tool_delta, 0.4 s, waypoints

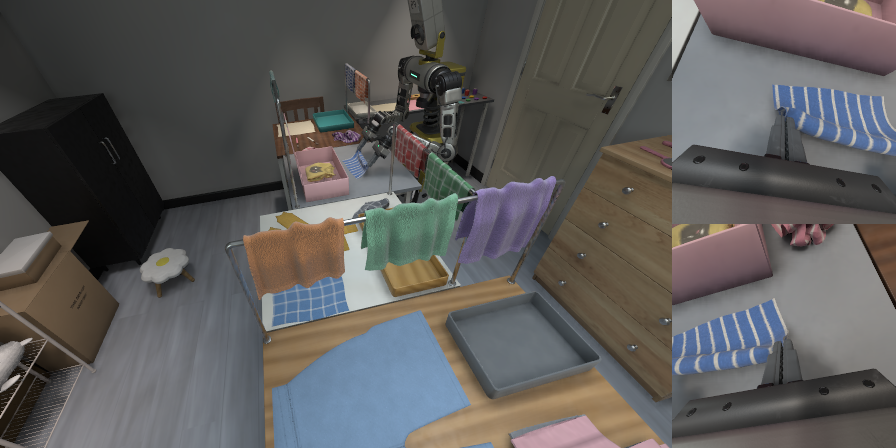R 99 740 1619, -59 80 -12, -20 0 98, 2. L 143 740 1404, -59 80 -12, -20 0 98, 2. Base. Camera 1583, -4 64 77, 100 6 0

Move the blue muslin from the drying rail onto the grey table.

R461500501500508500501 L462500501500508500501 B500500500
